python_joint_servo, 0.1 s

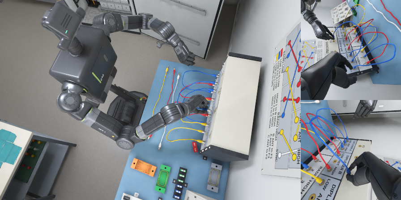R joints 51 13 -26 93 45 -74 -69, 610 -55 284, 76 -2 -65, 2 100 0, 2, tips 14 35 124, 16 60 126, 6 44 64, -10 42 57, -21 41 52. L joints 26 46 -18 126 45 -66 -45, 491 227 236, 73 24 -64, -31 95 0, 12, tips 15 -28 125, 15 -66 125, 6 -44 74, -10 -40 66, -21 -39 60. Torso joints 387. Base. Camera 529 -346 1150, -21 29 -93, 95 29 -12
right.servo_j([0.891, 0.222, -0.453, 1.631, 0.788, -1.287, -1.197])
right.gripper.move(0.002)
right.move_thumb(0.014, 0.035, 0.124)
right.move_index(0.016, 0.060, 0.126)
right.move_middle(0.006, 0.044, 0.064)
right.move_ring(-0.010, 0.042, 0.057)
right.move_little(-0.021, 0.041, 0.052)
left.servo_j([0.455, 0.803, -0.321, 2.200, 0.789, -1.151, -0.794])
left.gripper.move(0.012)
left.move_thumb(0.015, -0.028, 0.125)
left.move_index(0.015, -0.066, 0.125)
left.move_middle(0.006, -0.044, 0.074)
left.move_ring(-0.010, -0.040, 0.066)
left.move_little(-0.021, -0.039, 0.060)
torso.move(0.387)
base.move(0.000, 0.000, 0.000)

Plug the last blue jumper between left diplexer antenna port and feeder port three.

right.servo_j([0.904, 0.210, -0.459, 1.610, 0.768, -1.283, -1.183])
right.gripper.move(0.000)
right.move_thumb(0.015, 0.043, 0.122)
right.move_index(0.017, 0.052, 0.123)
left.servo_j([0.456, 0.803, -0.322, 2.199, 0.789, -1.151, -0.795])
left.move_ring(-0.010, -0.040, 0.065)
